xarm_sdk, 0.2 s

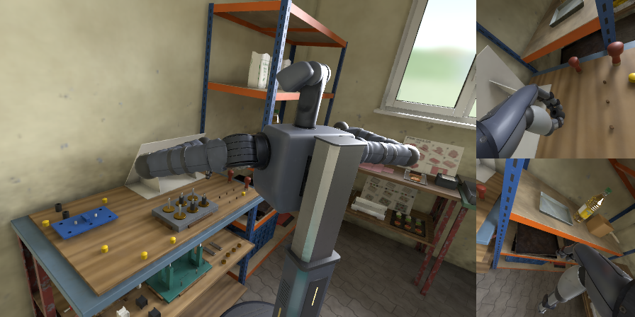R 391 -430 229, 0 0 -100, 100 5 0, 96, tips 15 -12 123, 21 106 124, 4 106 125, -13 107 122, -28 104 102. L 519 153 109, 1 0 -100, -88 48 -1, 12, tips 15 -34 125, 25 -60 126, 6 -62 125, -10 -43 56, -22 -41 51. Base. Camera -585 569 632, 84 -44 -33, -42 -90 12
right.set_servo_cartesian([390.9, -430.3, 229.5, 179.8, -0.1, 92.6])
right.set_gripper_position(850)
right.move_thumb(15.0, -12.0, 123.1)
right.move_index(21.1, 105.6, 124.2)
right.move_middle(4.0, 106.3, 125.3)
right.move_ring(-12.5, 106.7, 121.6)
right.move_little(-28.1, 104.4, 102.2)
left.set_servo_cartesian([518.7, 152.9, 109.0, -179.5, 0.4, -118.4])
left.set_gripper_position(106)
left.move_thumb(14.7, -34.3, 124.7)
left.move_index(25.0, -60.5, 125.9)
left.move_middle(6.5, -62.1, 125.3)
left.move_ring(-10.0, -42.6, 56.0)
left.move_little(-21.7, -41.4, 50.9)
base.move(0.0, 0.0, 0.0)

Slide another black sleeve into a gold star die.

right.set_servo_cartesian([390.8, -430.5, 229.5, 179.8, -0.1, 92.6])
right.move_thumb(14.9, -12.0, 123.1)
left.set_servo_cartesian([480.9, 190.1, 123.5, -179.9, 0.0, -118.4])
left.set_gripper_position(0)
left.move_thumb(16.8, -52.0, 118.6)
left.move_index(22.6, -50.1, 122.6)
left.move_middle(5.9, -54.2, 122.2)
left.move_ring(-10.1, -42.2, 56.1)
left.move_little(-21.2, -41.2, 51.1)
